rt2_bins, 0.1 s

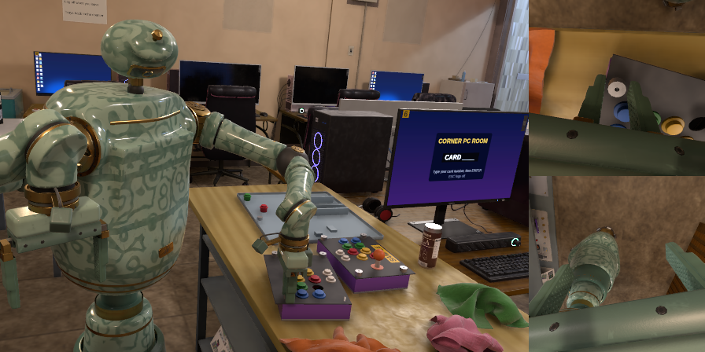R 274 -436 1111, 0 1 -100, -40 -92 -1, 110. L 462 52 907, 0 0 -100, -55 84 0, 27. Base. Camera 765 -868 1463, -37 89 -27, 91 41 7

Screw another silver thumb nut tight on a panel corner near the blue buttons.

0 128 128 128 128 128 128 0 128 128 128 127 128 162 254 128 128 128
